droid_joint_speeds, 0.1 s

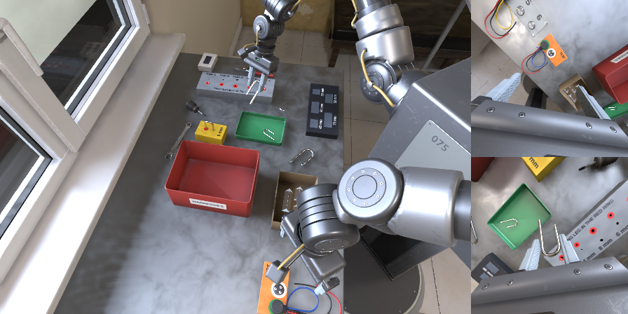R joints 10 132 -69 122 -11 16 -97, 229 -619 119, 24 9 -97, 35 -94 0, 38. L joints 144 -9 -132 100 -29 45 -156, 457 -17 258, 0 0 -100, 0 -100 0, 110. Torso joints 651. Camera 623 72 846, -22 -51 -83, -90 44 -4

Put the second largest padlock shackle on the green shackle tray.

[0.25, -0.21, -0.27, -0.06, 0.32, 0.20, -0.60, 1.00, -0.01, 0.00, 0.00, -0.01, 0.00, 0.00, 0.00, 0.00, 0.000]
